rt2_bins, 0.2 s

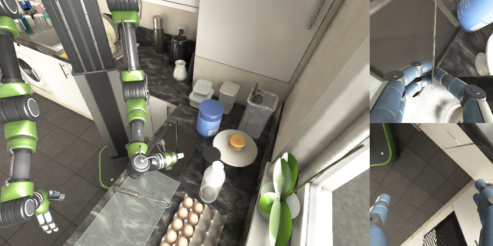R 600 -221 35, 0 0 -100, 100 0 0, 126, tips 0 -75 146, 12 74 147, -12 74 147. L 538 313 113, -45 45 -77, 22 89 39, 0, tips 0 9 144, 12 -5 146, -12 -3 145. Camera 985 186 873, -63 23 -75, 30 95 4

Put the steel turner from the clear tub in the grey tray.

0 128 128 128 128 128 128 0 128 128 128 128 128 128 128 128 128 128 126 122 130 131 127 255 128 128 128 128 128 128 128 128 128
